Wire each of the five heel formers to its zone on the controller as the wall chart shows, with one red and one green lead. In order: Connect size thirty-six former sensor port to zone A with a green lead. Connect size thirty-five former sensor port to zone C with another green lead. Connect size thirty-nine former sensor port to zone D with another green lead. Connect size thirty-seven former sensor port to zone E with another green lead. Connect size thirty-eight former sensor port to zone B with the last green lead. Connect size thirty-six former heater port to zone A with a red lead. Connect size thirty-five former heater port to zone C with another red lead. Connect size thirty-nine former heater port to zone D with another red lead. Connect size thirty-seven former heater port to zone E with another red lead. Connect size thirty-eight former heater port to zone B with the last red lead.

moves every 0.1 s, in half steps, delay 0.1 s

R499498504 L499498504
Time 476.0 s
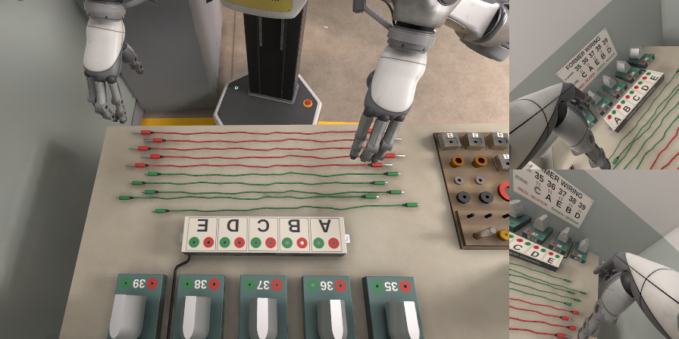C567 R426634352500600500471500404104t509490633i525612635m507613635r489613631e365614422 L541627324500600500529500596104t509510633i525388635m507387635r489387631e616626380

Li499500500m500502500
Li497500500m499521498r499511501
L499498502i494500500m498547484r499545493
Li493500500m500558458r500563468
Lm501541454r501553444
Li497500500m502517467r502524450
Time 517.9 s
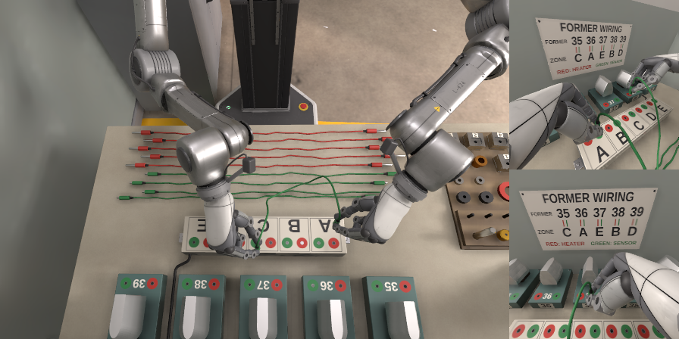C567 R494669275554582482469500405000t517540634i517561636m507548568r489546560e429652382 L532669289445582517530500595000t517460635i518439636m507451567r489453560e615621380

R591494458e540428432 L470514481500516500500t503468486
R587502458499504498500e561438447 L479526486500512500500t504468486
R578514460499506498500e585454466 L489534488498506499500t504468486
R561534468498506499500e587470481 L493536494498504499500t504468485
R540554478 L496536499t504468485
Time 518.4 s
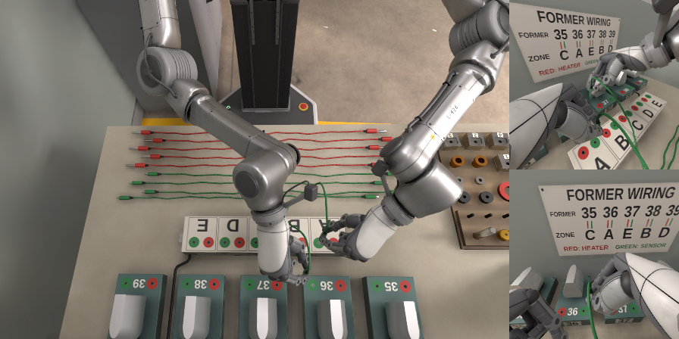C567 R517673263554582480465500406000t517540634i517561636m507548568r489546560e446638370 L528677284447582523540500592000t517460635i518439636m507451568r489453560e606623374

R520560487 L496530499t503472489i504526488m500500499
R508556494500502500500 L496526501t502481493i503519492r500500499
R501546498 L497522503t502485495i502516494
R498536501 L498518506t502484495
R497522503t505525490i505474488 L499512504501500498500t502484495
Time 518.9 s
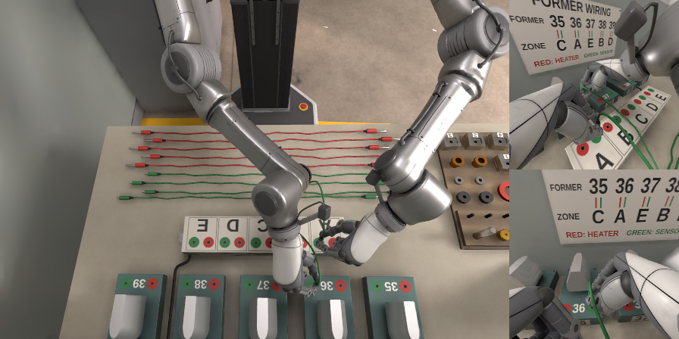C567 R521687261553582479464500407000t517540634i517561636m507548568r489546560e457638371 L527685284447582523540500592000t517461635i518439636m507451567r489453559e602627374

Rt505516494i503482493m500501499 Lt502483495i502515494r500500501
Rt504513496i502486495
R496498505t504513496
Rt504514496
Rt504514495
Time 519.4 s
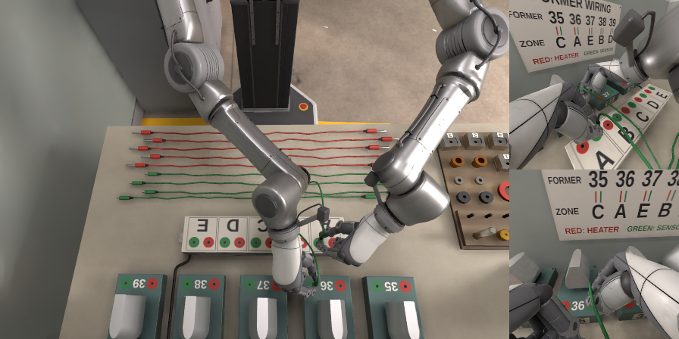C567 R521689261553582479464500407000t517539634i517562636m507549567r489546560e457638372 L527686284448582523540500592000t517461635i517439636m507451567r489453560e602627374

Rt504515495
R496496505t504514495 L497496503
Rt504514495
Rt504514495
Rt504514495
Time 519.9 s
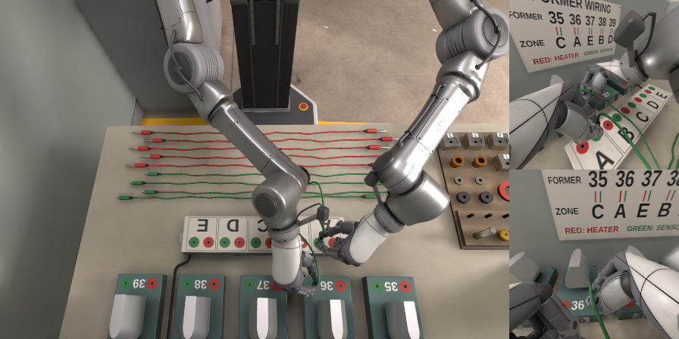C567 R520688261553582479464500407000t517539634i517562636m507549567r489546560e457638372 L527686284448582523540500592000t517461635i517439636m507451567r489453560e602627374

R499496504t504514495
Rt504514495
R497498503498500499500t504514495 L499498502502500501500
R497500503t505514495e504488493 L499502502504500501500
R498504501t505514495e505486491 L499504502
R496504501t505514495e509488492 L500504500502500501500
R497508503t505514496e513492498 L499508502
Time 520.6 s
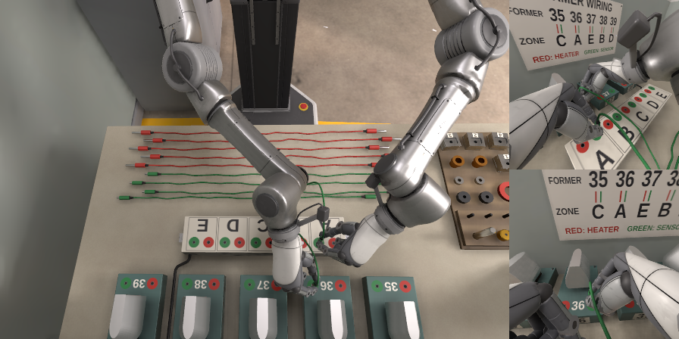C567 R521690260553582479464499407000t517539634i517562636m507549567r489546560e456637371 L528687284447581525540498592000t517461635i517439636m507451567r489453560e601628373

R498510506t505514496e517492499 L497508503
R498510506t505514496e517492499 L497510503
R497506503t505515495e513490498 L497506503
R497506503t505515495e512490495 L499506504
R497508503t505518493i503482493m500499501e513488498 L499506502
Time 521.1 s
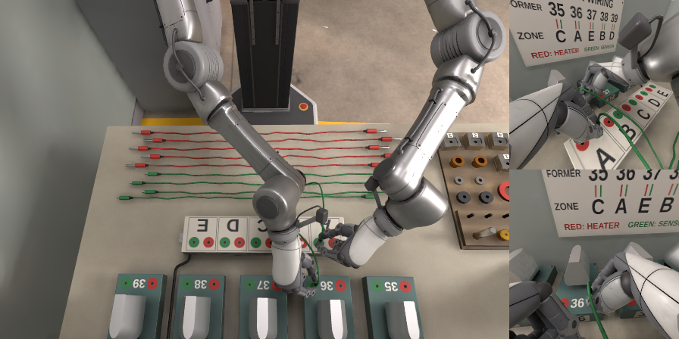C567 R521692260553582478464499407000t517539634i517562636m507549567r489546560e457637371 L527689284447581525540498592000t517461635i517439636m507451567r489453560e600629373

R497508503t505521491i504479491 L499508502t502481493i503518493m500500501
R496510505t506524490i505476489 L499508502t503478492i504521492
R496510505t506526489i505473488 L498510501t503475490i504523490
R497512503t506528487i506470485e515492500 L497512503t503472488i504527487
R497512503t506529487i506469485e511492497 L497512503t504470487i502530485
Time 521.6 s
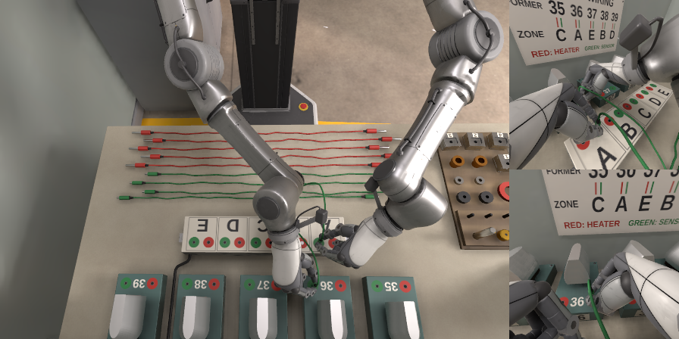C567 R521693260554582478464499407000t517540633i517562636m507548568r489546560e458635370 L528690284447581525540498592000t517460635i521439636m507451568r489453560e599629373

R495512503e511494499 Lt505469486i503532484
Re510496501 L497512503t505469486i504531484
L497512503t505469486
Lt505469486
Lt505469486
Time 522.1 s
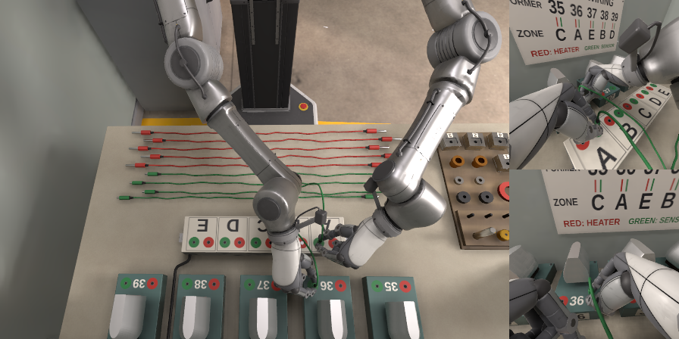C567 R521694260554582478464499407000t517541633i518562636m507548568r489546560e458635370 L528691284447581525540498592000t517460635i518439636m507451568r489453560e598630373

Lt505469486
Lt505469486
Lt505469486
R497504503t504519493i503479492 L499510504t503479492i504521491
R499500504t501505499i501495499 L497502503t501495499i501505499
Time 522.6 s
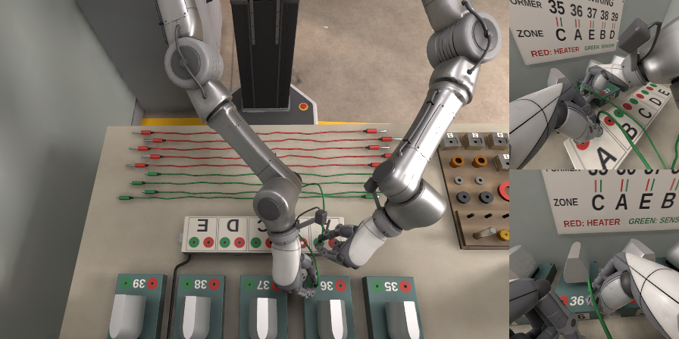C567 R521694260554582478464499407000t517541633i518562636m507548568r489546560e458635370 L528691284447581525540498592000t517460635i518439636m507451568r489453560e598630373

R499496504t500499500i501500500 L497494503t500501500i498500500
R498494506i501501500 L493486502i493498500
R498490506t500500499 L495484503t500500499
R498486506t500500499i500501499 L496482505t500500499i499499499
R496484507t500498499i499503499 L498480506t500502499i499497499
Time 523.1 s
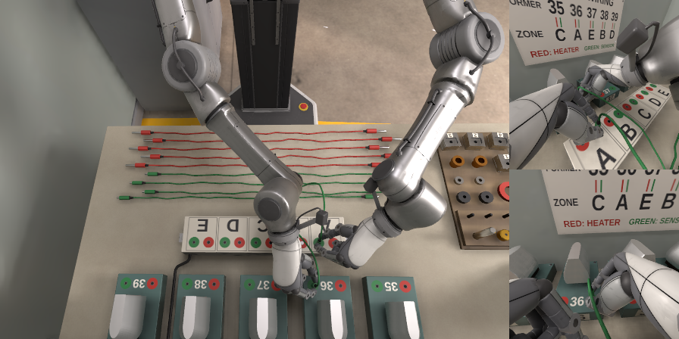C567 R521694260553582479464499407002t516538634i518564636m507548568r489546560e456635370 L527690283447581525540498592003t516463635i518437636m507451568r489453560e599629373

R496484507t499495500i498506499m500500502r500498504 L498482506t499505499i498494499m500502503r500502504
R496484505t499495501i498504500m500499508r500499506 L499488504m500503505r500503507
R499486504t499498501i499502500m500500506r500499506 L497494503t500502500i499498500m500501508r500503507
R499488504i500499500m500500503r500499506 Lm499500505r500501506
R496490505m500499504r500499505 Lm499500503r500501504
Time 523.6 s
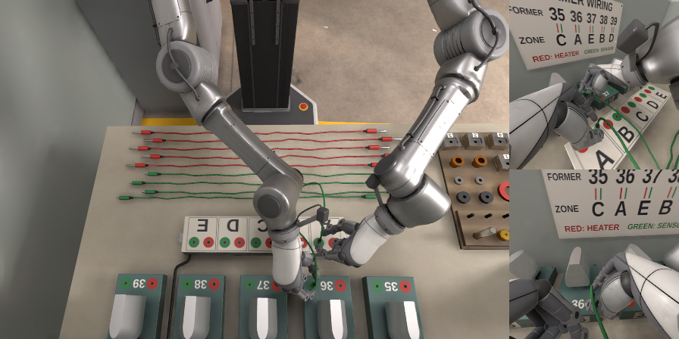C567 R521690260553582479464499407009t516533634i516569636m507548574r489545566e454635369 L527686284447581525540498592009t516467634i516431635m507454574r489456567e601628373

Rm500499506r500499504 Lm500500502r500500503
R497496503m500499504 Lm500500502
Rm499500502 Lm500500502
Rm499501501r500500501 Lm500500502
Lm500500502
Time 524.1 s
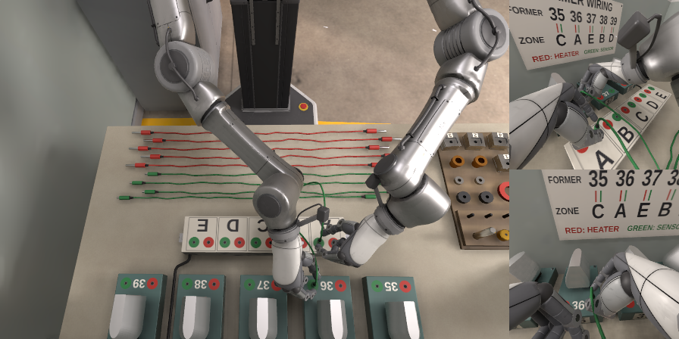C567 R521689261553582479464499407008t516534634i516568635m507546579r489544571e453635369 L527686284447581525540498592008t516467634i516432635m507454578r489456571e601628373

R496498505t500502500i500498500 Lt500498500i500502500m500499502
R493498504t501504500i501495500 L496498501t501496500i501505500
R489498503
Rt500504500i500495500 L496498501t500496500i500505500
Rt500503500i500495500 Lt500497500i500505500
Rt500504500i500495500 Lt500497500i500505500
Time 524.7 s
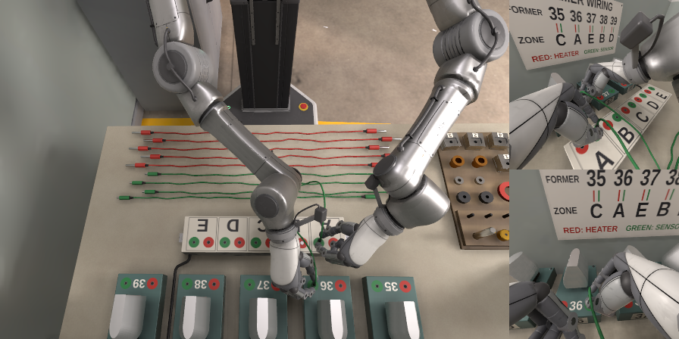C567 R519689260553582479464499407001t516538634i517562636m506547580r489544571e452635369 L527686284447581525540498592001t516462634i517437636m507453580r489456571e600628373

Rt500498500i501495500 L499500502t501496500i501505500
R499500504t500502499i501497499 L501502502t500501500i501505500
R501504504t500507498i501493497m500500498r500500498 L501502502t500497499i501504499
R501508504t501509498i501495498m501500496r500500497 L501506502t501492497i501508496m500500498r500500498
R497510503t501509498r500500497 L499510502t502486495i502511495m500500496r500500497
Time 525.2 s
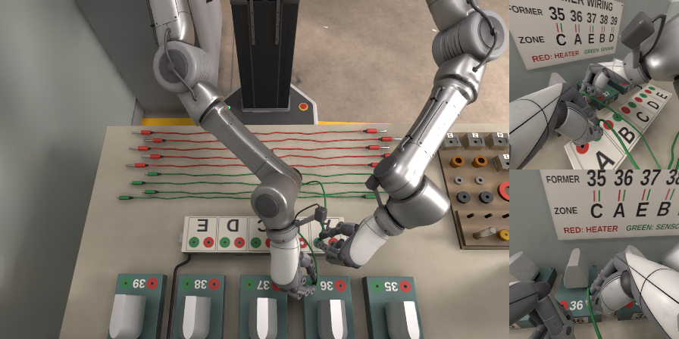C567 R520689261554582479464499407000t517539634i518559635m506547579r489544570e453635369 L527687283447581525540498592000t516462634i518442636m507453580r489456571e600628373

R497514503t501508498m500500497r500500497 L499512502t501486495r500500497
R497520503t501507498i501493498m500500497r500500497 L499516502t501487496i502512495m500500497r500500497
R498524501r500501497 L499520502t501488496m500500497r500500497
R496524501 L499520502t501488496m500500497r500500497
R495524503 Lt501489497i501511496m500500497r500499497
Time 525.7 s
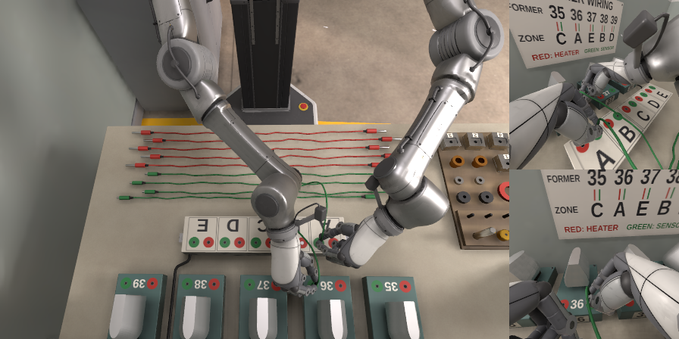C567 R520690261554581478464498407000t517540634i518560636m507547574r489544566e455635369 L527688284447581525540498592000t517460634i518442635m507453575r489456567e599629373

Rt501507498i501491497m500500499 Lt500494499i500507498m500500497r500499497
Rt500505498r500500499 L499516504
Rt500505499i501494498
Rt500504499i500495498 Lt501492498m500499501r500500501
R501500502t500502500i500498499
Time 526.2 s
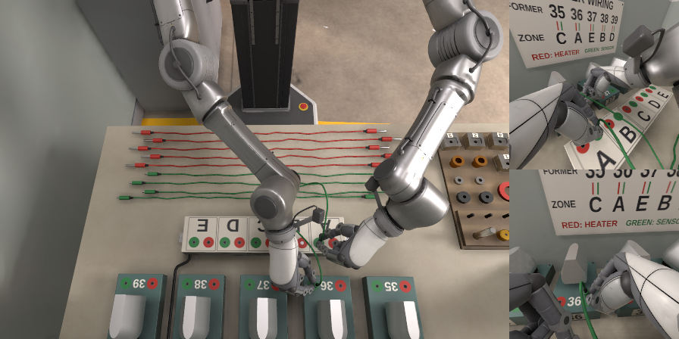C567 R519693261553582478464499407000t517541634i518558635m507547573r489545564e455636370 L527688283447581525540498592000t517461634i518443635m507453571r489455563e599629373

R499498504t500500499i501500500r500500501
R499494504t500499500i501501500
R501492502
R504488501t500498500i500501500
R504484501t499497500i499501500
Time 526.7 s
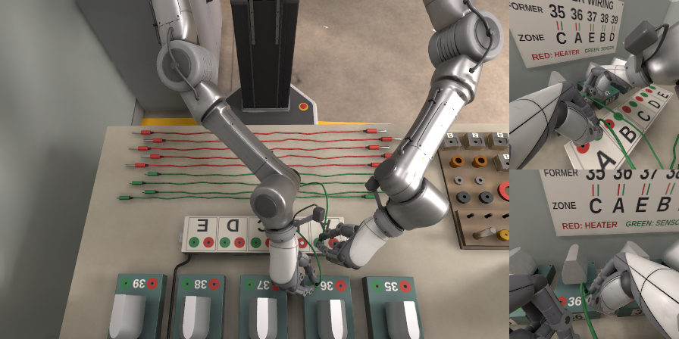C567 R519692261553582478464499407000t517540634i518561636m507547573r489545565e454636370 L527688283447581525540498592000t517461634i518443635m507452572r489455564e599629373

R504486501t499493500i499506499m500500501r500500501
R502488501t499492500i498507499m500500502r500499503
R502492501t499495500i498507499m500501504r500499504
Rt500499500i499503500r500499504
Rt500501501m500500502r500500503
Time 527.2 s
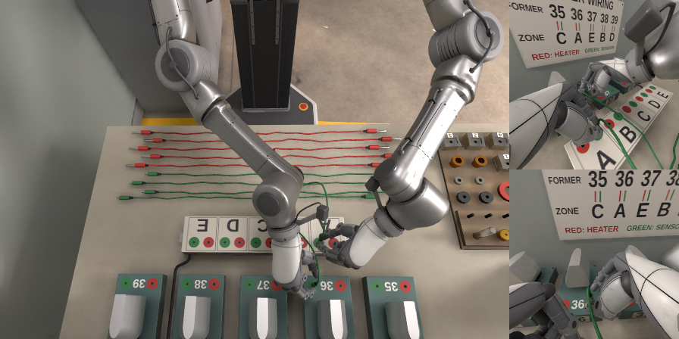C567 R521689261553582479464499407010t516532634i516569635m507548576r489544569e454635369 L527688283446581525540498592000t517461634i518443635m507452572r489455564e599629373

Ri500499501m500500502r500500502
hold
Ri500499500m499500502
hold
R496502499m500499501
Rm500499501
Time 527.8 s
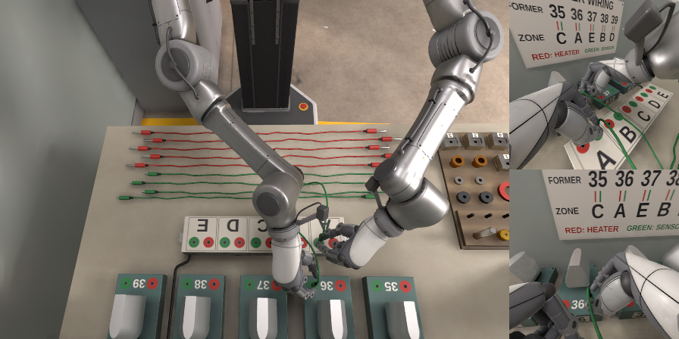C567 R520689261553582479464499407009t516533635i517568635m506548579r489544571e454635369 L527688283446581525540498592000t517461634i518443635m507452572r489455564e599629373

hold
hold
R500498500t501504500i500498500
Rt501506500i500496500
R500498500t501506500i500496500
Rt501506500i501495500
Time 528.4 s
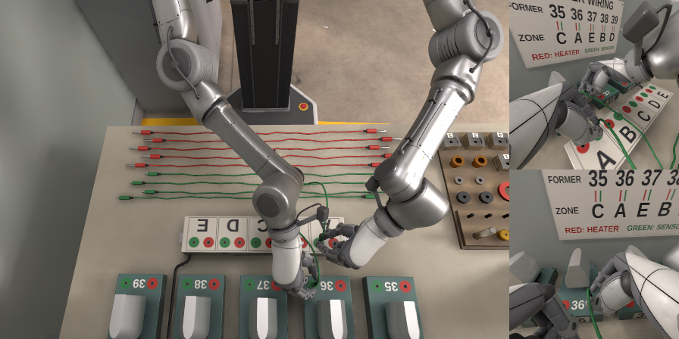C567 R521689261553582479464499407003t516537635i517565635m507547580r489544571e454635369 L527688283446581525540498592000t517461634i518443635m507452572r489455564e599629373

Rt501505500i501495500
Rt501506500i501495500
R496502499t500502499i500499499
R494506498t501507498i501495498m500500499r500500499
R494508500t501511495i501490496m500500496r500500497
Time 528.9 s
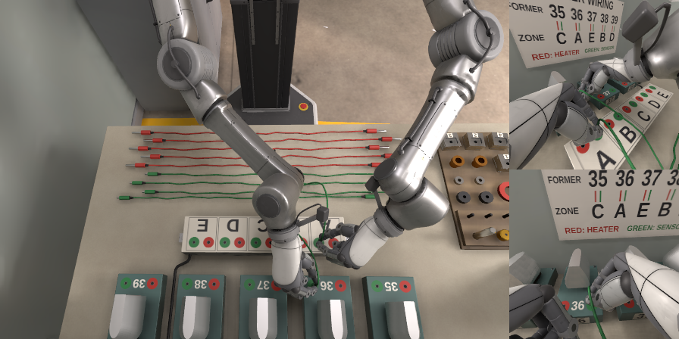C567 R520689260553582478464499407000t517541635i518562635m507547580r489544571e455635369 L527688283447581525540498592000t517461634i518443635m507452572r489455564e599629373

R496512501t501508497i501492498
R496516501t501507498m500500497r500500497
R498520501i501493498m500500497r500500497
R498524501t501507498m500500497r500501497
R496528501
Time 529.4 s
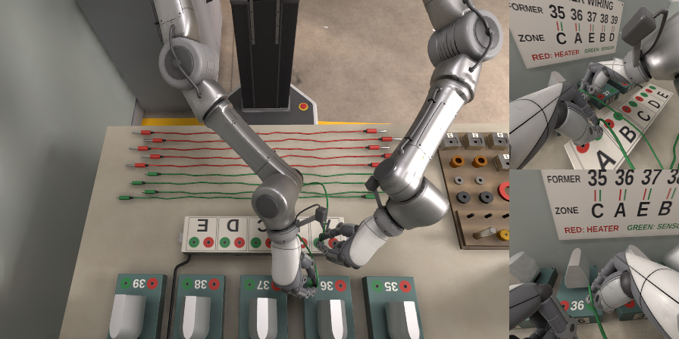C567 R520690260554581478464498407000t517542634i518562636m507547574r489544566e456634369 L527688283447581525540499592000t517461634i518442635m507452572r489455564e598629373

hold
R495526503
hold
Rt501510497i501491497m500500499
Rt501511497i502491497r500501499
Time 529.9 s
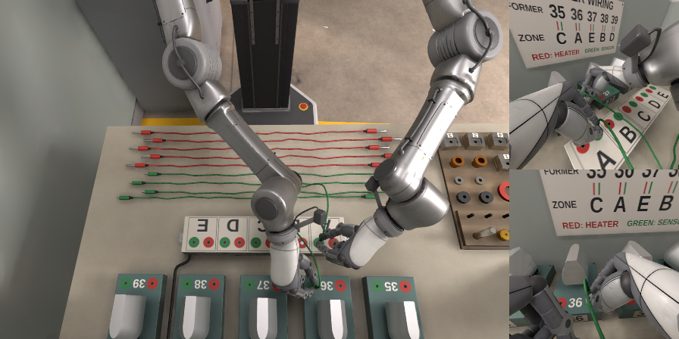C567 R520693260553582478464499407000t517541634i517561635m507547573r489545565e457635370 L527688283447581525540498592000t517461634i518443635m507452572r489455564e598629372

R499502502t501509497i501492497r500500499
R499500502t500502499i500498499m500500502r500499502
R500496500t499495500i499504500m500500506r500499505
R500494500t499493500i499506500r500499506
R501490502t499493500i499507500m500500505
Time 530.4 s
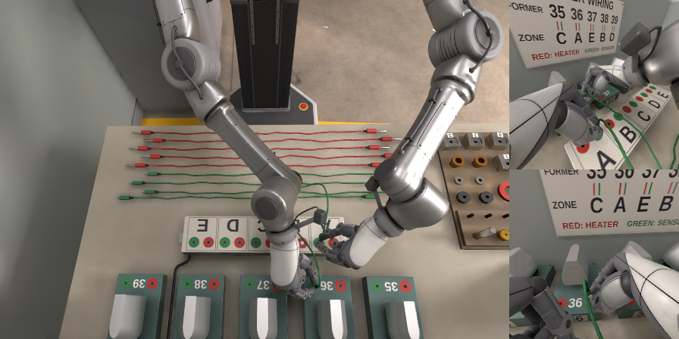C567 R520692260553582479464499407003t516537635i517564635m507547578r489544569e457635370 L527688283447581525540498592000t517461634i518443635m507452572r489455564e599629373

R501486504i499504500r500500502e495492494
R501486504t500499500i500502500r500500501e495492494
R499488502e499494496
R499494502e503496497
hold
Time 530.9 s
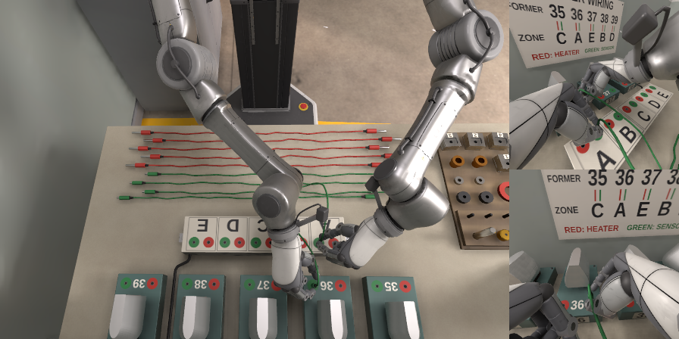C567 R520689261553582478464499407008t516533634i517568635m507547580r489544571e454634369 L527688283447581525540498592000t517461634i518443635m507452572r489455564e599629373

hold
R497498497t501503500
R497496495t501506500i500497500
hold
Rt501505500i500496500
Rt501505500i500496500
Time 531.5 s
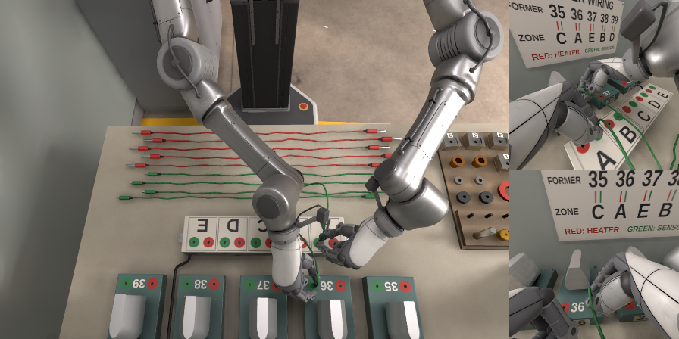C567 R521689260553582479464499407002t517539634i517565635m507547580r489544571e455633368 L527688283446581525540498592000t517461634i518443635m507452572r489455564e599629373

R496502501t501505500
R495502503t500499500i501496501
R496504505i501496500
R496508505t501505499i501497499
R497510503t501511497i501493497m500500498r500500498
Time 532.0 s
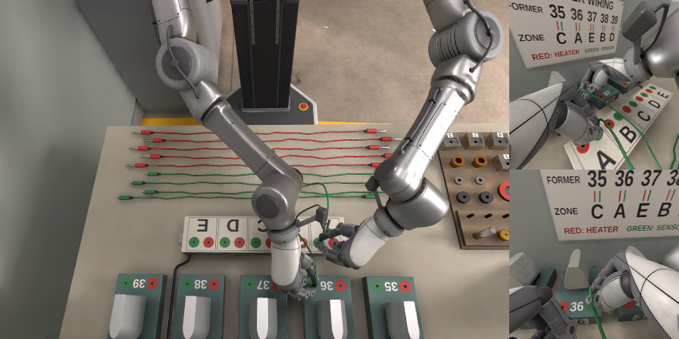C567 R520689260553582478464499407000t517539635i518561636m507547580r489544571e454634369 L527688283447581525540498592000t517461634i518443635m507452572r489455564e599629373

R498512501t501511497m500500496r500500497
R498514501t501509497r500500497
R498518501t501509498m500500497r500500497
R498520501t501508498m500500497r500501497
R498522501
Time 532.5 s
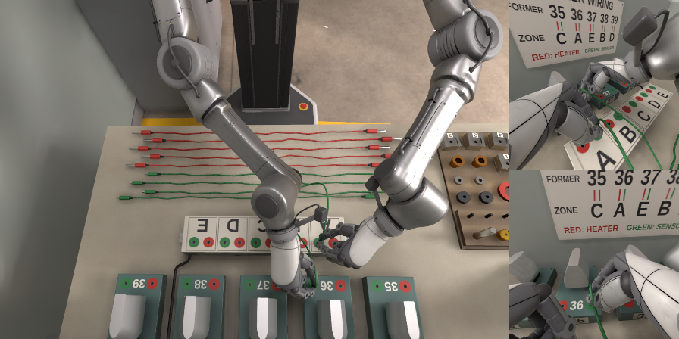C567 R520690260554581478464498407000t517543634i518564636m507547576r489544567e455634369 L527688283447581525540499592000t517461634i518442635m507452572r489455564e598629373

R498526501
hold
Rt501511497i501490497m500500498r500500499
Rt501512496i501490496r500501498
Rt501513496i501489496m500500497r500501497
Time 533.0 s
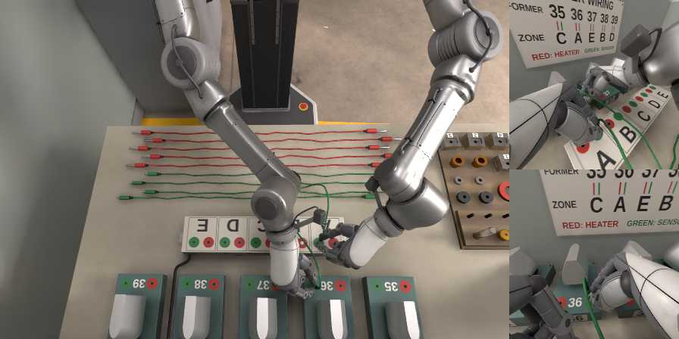C567 R520693260553582478464499407000t517542635i517562636m507547573r489545565e457635369 L527688283447581525540498592000t517461634i518443635m507452572r489455564e598629373

Rt501513495i502489496m500501497
Rt501510497i501493498
Rt500506498i500498499m500500501
Rt500505498i500496499r500500501
Rt499497501i499504502m500499504r500499503
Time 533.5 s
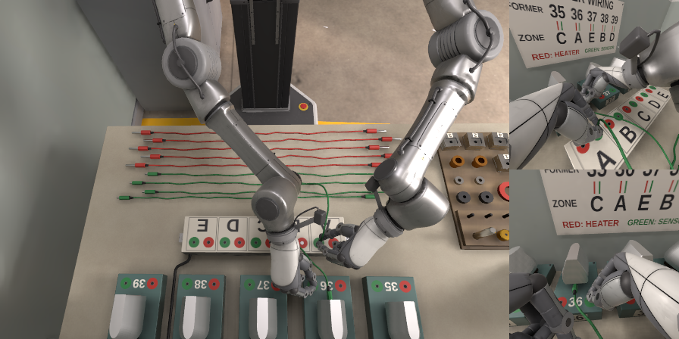C567 R520693260553582479464499407000t518546634i518558634m507548571r489546562e457635370 L527688283446581525540498592000t517461634i518443635m507452572r489455564e599629373

Rt500500501i500500501m500499509r500498509
Ri500497501
Rt500501500i501495500
Rt501506498i501493498m500500501r500500501
Rt501508497i501492497m500500497r500500497
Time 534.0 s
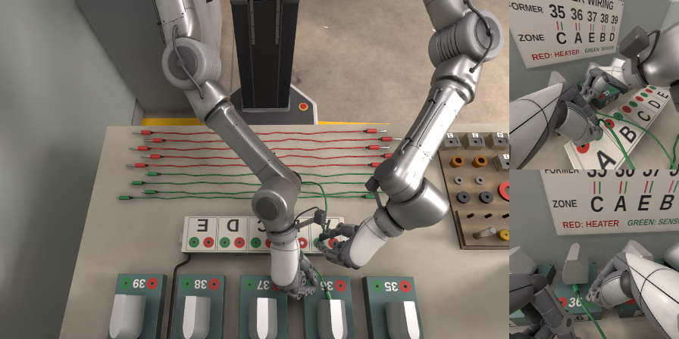C567 R520693260553582479464499407000t517544635i518558636m507547580r489544571e457635370 L527688283446581525540498592000t517461634i518443635m507452572r489455564e599629373

Rt501505498i501496498
Rt501507498i501494498m500500497r500500497
Rt501511497i502490497m500500497r500501497 Lt501493498m500501501r500500501
R491484504t501509497i501492497m500500498r500500499 L499514504t500497499i500503499m500500501
R479460508t499499499i500500499m500500501r500500501 L499512504t500501500i500499500m500499500r500500499
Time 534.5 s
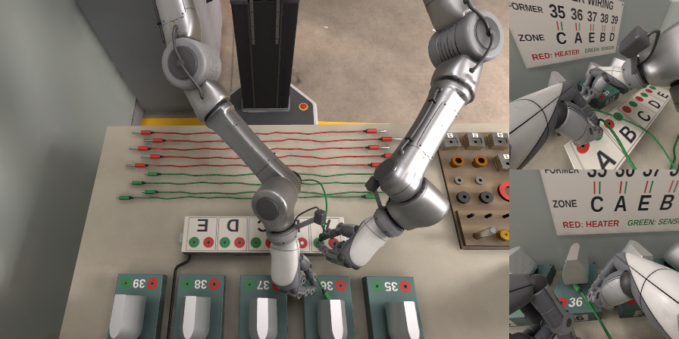C567 R520693260553582479464499407000t518546635i518558636m507547576r489544567e455635369 L527688283446581525540498592000t517461634i518443635m507453573r489455564e599629373

R464440517t498490500i499508500m500500504r500499504 L499508504m500499499r500500499
R452430524499500502500t498488500i499510500m500500505r500500504e407498490 L499504504
R442432527501498511500m500500502 L499500504498500499500t500500499i500499500
R439444532505494524500m500500501r500500501 L497494503t500500499i500499500
R435452538508492531500 L506478502t499503499i499494499m500501501r500500501
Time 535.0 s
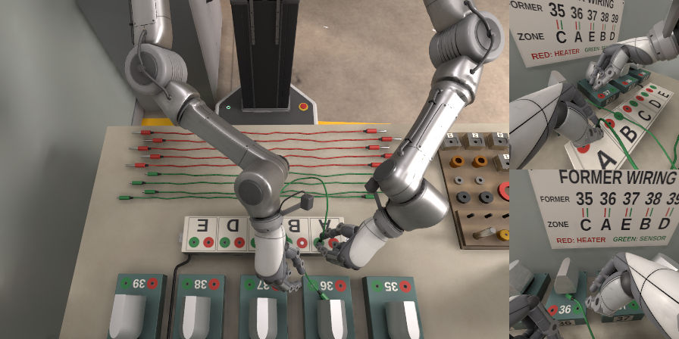C567 R508677265548585479464497407006t516535634i517567636m507547580r489544571e432634367 L527688283447581525540498592003t516465634i518440636m507452572r489455564e599629373

R428456540508492536500t500499500 L516456496t499504500i498491499m500502504r500501504
R421458542508494536500e439460487 L520446489497502497500t500503500i499493500r500501506e510468486
R416462545508494536500e438458491 L517448484492504491500t500500501m500500505r500501505e505464483
R414470546508494536500e441462496 L511458484487508486500m500500502r500500503
R412480545509494534500 L501472490483510480500t500498500m500500502r500500502
